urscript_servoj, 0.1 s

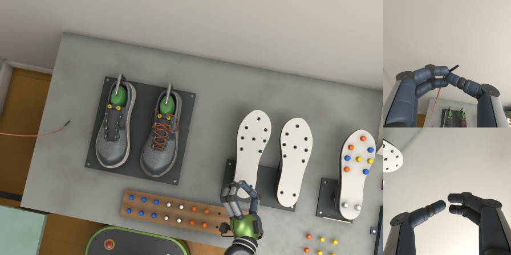R joints 27 -17 138 12 -60 -69, 517 -308 349, 95 31 -6, -19 72 67, 3, tips 0 -11 130, 12 10 131, -12 10 131. L joints 34 80 123 77 -100 127, 523 309 902, 98 0 -22, 3 -99 14, 0, tips 0 5 129, 12 -6 131, -12 -4 130. Torso joints 674. Base. Camera 487 -205 1452, 13 4 -99, 19 -98 -1
servoj([0.4632, -0.3001, 2.4028, 0.2063, -1.0441, -1.2048]) # right
rq_move(248) # right
set_thumb([0.000, -0.011, 0.130]) # right
set_index([0.012, 0.010, 0.131]) # right
set_middle([-0.012, 0.010, 0.131]) # right
servoj([0.5988, 1.4050, 2.1441, 1.3477, -1.7526, 2.2159]) # left
rq_move(255) # left
set_thumb([0.000, 0.005, 0.129]) # left
set_index([0.012, -0.006, 0.131]) # left
set_middle([-0.012, -0.004, 0.130]) # left
set_torso([0.674])
set_base([0.000, 0.000, 0.0000])

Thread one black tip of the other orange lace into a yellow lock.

servoj([0.4628, -0.2953, 2.3976, 0.2056, -1.0455, -1.2043]) # right
rq_move(249) # right
set_index([0.012, 0.009, 0.131]) # right
servoj([0.5914, 1.4033, 2.1415, 1.3403, -1.7558, 2.2114]) # left
set_thumb([0.000, 0.002, 0.127]) # left
set_index([0.012, -0.003, 0.129]) # left
set_middle([-0.012, -0.003, 0.129]) # left
set_base([-0.003, 0.001, 0.0001])
